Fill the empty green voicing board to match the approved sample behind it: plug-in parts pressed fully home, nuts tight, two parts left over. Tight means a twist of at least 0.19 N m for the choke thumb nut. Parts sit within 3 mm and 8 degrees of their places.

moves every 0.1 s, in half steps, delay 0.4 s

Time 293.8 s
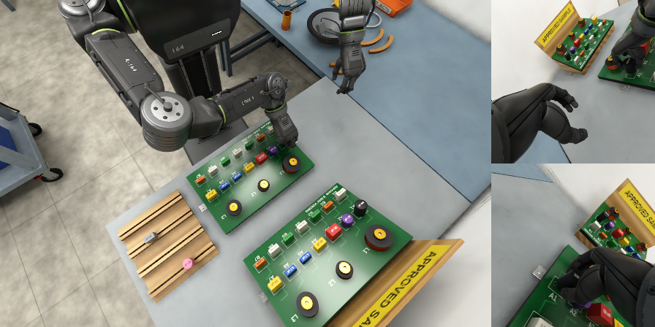C569 R527663334500600500560500420023t513521604i520556605m506557605r492536547l482535542e456594309 L566636367499600500475500597039t512486605i520435606m505435605r492467556l482468550e566592465

R500504502e496524502
R500508502e494530502
R498510500e494528502
R498512500e494526502
R498512502e496522502
R498514502
hold
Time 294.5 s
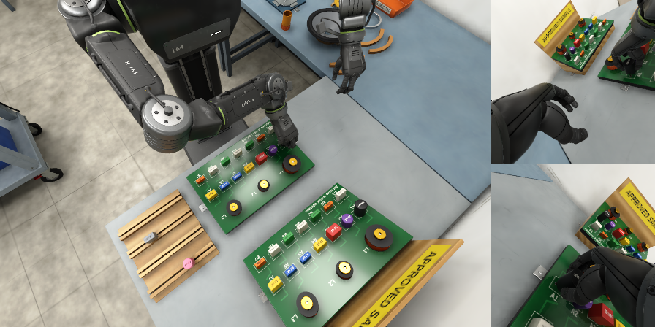C569 R528664334500600500560500420023t513521604i520556605m506557605r492536547l482535542e455597309 L566636367499600500475500597039t512486605i520435606m505435605r492467556l482468550e566591465

R496510500
hold
hold
hold
R498508500t502523492i498488496m499489497
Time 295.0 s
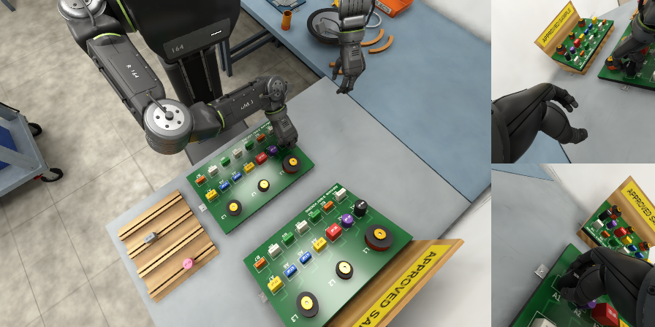C569 R528666334500600500560500420023t513521604i520556605m506557605r492536547l482535542e454601310 L566636367499600500475500597039t512486605i520435606m505435605r492467556l482468550e566592465

R498510500t502526491i498486496m499488496
R498514500t502527490i498486495
R496518500
R496522500
R496524500e498522506
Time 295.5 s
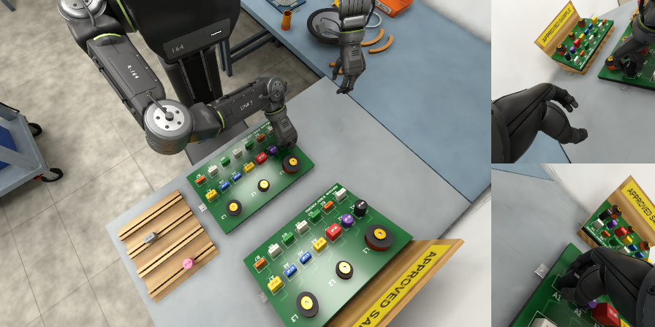C569 R528667334500600500560500420023t513521604i520556605m505557605r492536547l482535542e454601310 L566636367499600500475500597039t512486605i520435606m505435605r492467556l482468550e566592465

Re494524504
hold
hold
hold
hold
